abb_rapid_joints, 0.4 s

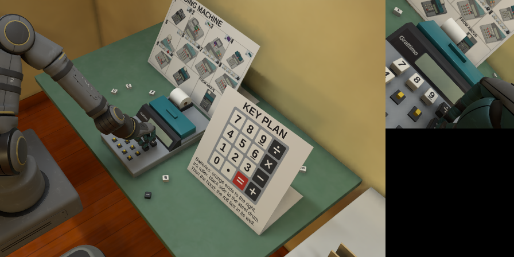R joints -55 49 -52 134 -39 -33 68, 439 20 57, 0 0 -100, 100 -2 0, 0, tips 13 34 104, 14 42 105, 6 37 57. Torso joints 587. Base. Camera 20 -746 1101, 41 52 -75, 79 -61 1
MoveAbsJ [-55.1,48.7,-52.0,134.3,-38.7,-33.1,68.3], vmax, fine, tool0;
g_MoveTo 0.0;
Set_thumb [12.7,34.4,104.4];
Set_index [14.1,42.1,105.2];
Set_middle [5.6,36.9,56.5];
Set_torso [586.7];
Set_base [0.0,0.0,0.0];

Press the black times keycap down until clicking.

MoveAbsJ [-52.8,44.4,-55.0,136.2,-38.9,-27.4,71.7], vmax, fine, tool0;
g_MoveTo 16.3;
Set_thumb [12.7,19.5,104.3];
Set_index [12.2,61.6,106.4];
Set_middle [5.6,36.7,62.7];
Set_torso [585.5];
Set_base [0.2,0.0,0.0];
